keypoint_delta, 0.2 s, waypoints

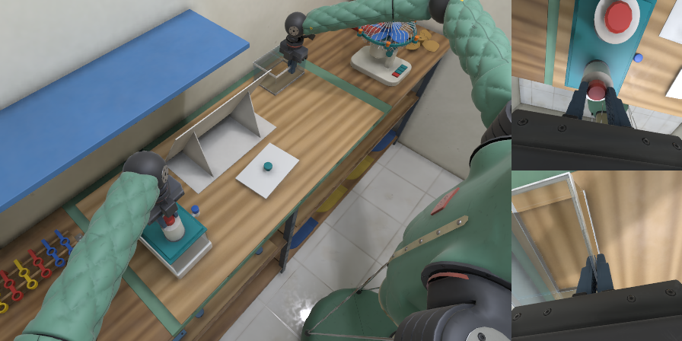R 151 933 1161, 0 100 1, 72 1 -69, 4. L -227 777 386, 0 100 0, 64 0 77, 29. Base. Camera 1021, 0 82 57, 100 0 0

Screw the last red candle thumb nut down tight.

R499500500505500496498500503 L499502499504500478498500526 B500500500
